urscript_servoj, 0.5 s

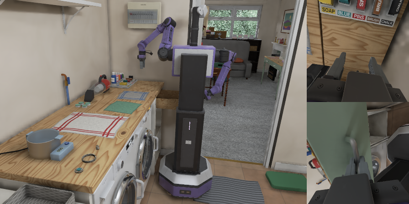R joints 89 25 11 119 111 -48 -115, 248 -84 800, 7 82 -57, -5 -57 -82, 12. L joints 152 -12 -53 128 55 -58 24, 308 469 1092, 0 0 -100, 99 -10 0, 60. Torso joints 837. Base. Camera -1886 112 1509, 94 10 -33, 11 -99 1
servoj([1.5547, 0.4383, 0.1905, 2.0687, 1.9358, -0.8412, -2.0109]) # right
rq_move(223) # right
servoj([2.6521, -0.2043, -0.9294, 2.2389, 0.9640, -1.0197, 0.4166]) # left
rq_move(91) # left
set_torso([0.837])
set_base([0.000, 0.000, 0.0000])

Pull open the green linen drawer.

servoj([1.5673, 0.4650, 0.1530, 2.0707, 1.8931, -0.8594, -1.9827]) # right
rq_move(255) # right
servoj([2.6541, -0.2068, -0.9294, 2.2418, 0.9639, -1.0194, 0.4162]) # left
set_base([0.000, 0.000, 0.0004])
